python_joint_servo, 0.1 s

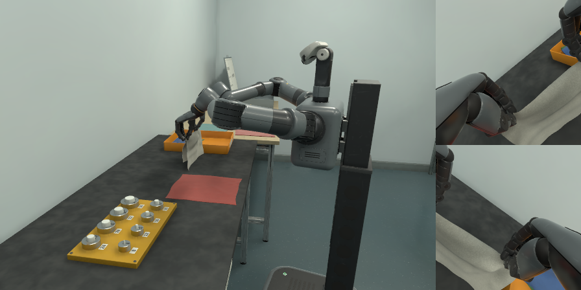R joints 92 62 -83 110 68 -58 66, 632 -54 152, 3 8 -100, 97 23 4, 0, tips 15 48 119, 24 53 123, 6 58 125, -13 52 121. L joints 87 71 -78 122 61 -71 84, 599 118 153, 6 -7 -100, -99 -10 -5, 0, tips 17 -41 123, 24 -55 124, 6 -52 125, -13 -47 121. Torso joints 565. Base. Camera -72 1352 523, 37 -89 -28, -92 -39 2
right.servo_j([1.613, 1.087, -1.443, 1.926, 1.188, -1.010, 1.147])
right.gripper.move(0.000)
right.move_thumb(0.015, 0.048, 0.119)
right.move_index(0.024, 0.053, 0.123)
right.move_middle(0.006, 0.058, 0.125)
right.move_ring(-0.013, 0.052, 0.121)
left.servo_j([1.515, 1.248, -1.359, 2.130, 1.060, -1.242, 1.470])
left.gripper.move(0.000)
left.move_thumb(0.017, -0.041, 0.123)
left.move_index(0.024, -0.055, 0.124)
left.move_middle(0.006, -0.052, 0.125)
left.move_ring(-0.013, -0.047, 0.121)
torso.move(0.565)
base.move(0.000, 0.000, 0.000)

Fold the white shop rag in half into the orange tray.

right.servo_j([1.596, 1.048, -1.453, 1.873, 1.160, -0.987, 1.142])
right.move_thumb(0.020, 0.061, 0.113)
right.move_index(0.023, 0.044, 0.119)
right.move_middle(0.006, 0.050, 0.121)
left.servo_j([1.495, 1.225, -1.370, 2.080, 1.039, -1.214, 1.451])
left.move_thumb(0.020, -0.065, 0.112)
left.move_index(0.023, -0.042, 0.119)
left.move_middle(0.006, -0.044, 0.120)
